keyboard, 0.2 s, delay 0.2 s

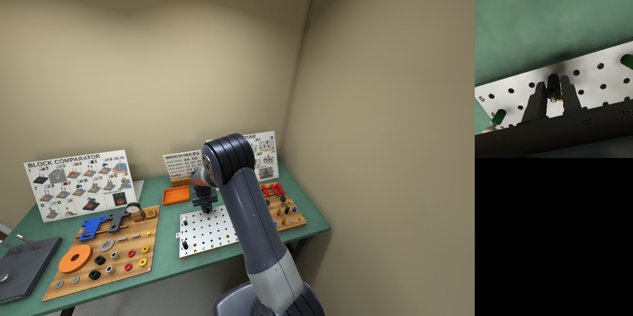R -149 685 464, 0 100 0, 97 0 26, 22. Base. Camera 706, 0 61 79, 100 0 0

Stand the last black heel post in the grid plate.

> r11 z10
